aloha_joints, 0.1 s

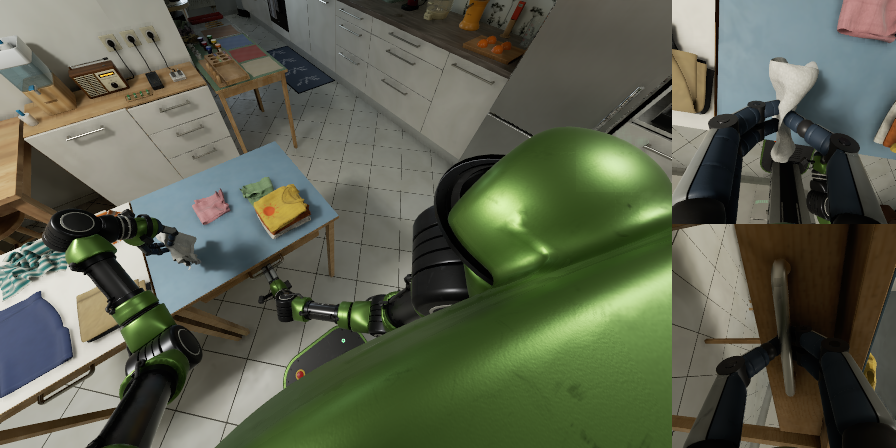R joints -44 -4 73 -42 -44 68, 526 -1 737, 99 0 -14, 14 0 99, 0, tips 0 -3 143, 12 2 145, -12 2 145. L joints 7 30 89 44 -105 105, 660 213 980, 15 -2 -99, 12 -99 3, 0, tips 0 8 142, 12 -9 145, -12 -10 145. Torso joints 628. Base. Camera 93 -39 1619, 43 -31 -85, -58 -82 0
[0.121, 0.527, 1.558, 0.763, -1.835, 1.828, 0.00, 0.000, 0.008, 0.142, 0.012, -0.009, 0.145, -0.012, -0.010, 0.145, -0.760, -0.068, 1.282, -0.728, -0.775, 1.180, 0.00, 0.000, -0.003, 0.143, 0.012, 0.002, 0.145, -0.012, 0.002, 0.145, 0.628, 0.000, 0.000, 0.000]

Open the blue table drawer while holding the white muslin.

[0.121, 0.527, 1.559, 0.764, -1.835, 1.828, 0.00, 0.000, 0.002, 0.140, 0.012, -0.005, 0.143, -0.012, -0.004, 0.143, -0.803, -0.105, 1.319, -0.742, -0.803, 1.220, 0.00, 0.000, 0.017, 0.131, 0.012, -0.013, 0.136, -0.012, -0.013, 0.136, 0.628, 0.000, 0.000, 0.000]
